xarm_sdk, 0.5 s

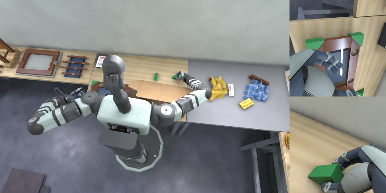R 560 -269 22, 3 50 -86, 100 -4 1, 25, tips 13 18 105, 20 55 106, 6 55 106, -9 34 56. L 224 416 209, 80 -59 -1, 0 -2 100, 44, tips 13 -11 104, 20 -68 105, 5 -68 105, -8 -34 55. Base. Camera -220 -195 1397, 37 11 -92, 19 -98 -4
right.set_servo_cartesian([560.0, -269.1, 22.1, 179.5, -30.3, 88.0])
right.set_gripper_position(265)
right.move_thumb(12.8, 17.6, 105.1)
right.move_index(19.6, 55.5, 105.9)
right.move_middle(5.6, 55.1, 106.4)
right.move_ring(-8.6, 33.7, 55.7)
left.set_servo_cartesian([224.0, 416.3, 209.4, 90.5, -0.9, 53.5])
left.set_gripper_position(469)
left.move_thumb(12.8, -10.8, 104.4)
left.move_index(20.2, -67.9, 105.0)
left.move_middle(4.8, -67.9, 104.7)
left.move_ring(-8.5, -34.1, 55.1)
base.move(0.0, 0.0, 0.0)

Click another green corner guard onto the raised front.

right.set_servo_cartesian([559.9, -269.1, 21.9, 179.6, -30.3, 88.0])
right.set_gripper_position(80)
right.move_thumb(14.6, 44.0, 96.8)
right.move_index(18.7, 43.2, 101.6)
right.move_middle(4.5, 42.1, 100.4)
right.move_ring(-8.6, 33.8, 52.2)
left.set_servo_cartesian([224.0, 416.4, 209.3, 90.4, -0.9, 53.5])
left.move_thumb(12.9, -10.9, 104.4)
left.move_index(20.3, -68.3, 105.0)
left.move_middle(4.8, -67.8, 104.6)
left.move_ring(-8.3, -34.2, 55.3)
base.move(0.1, 0.0, 0.0)
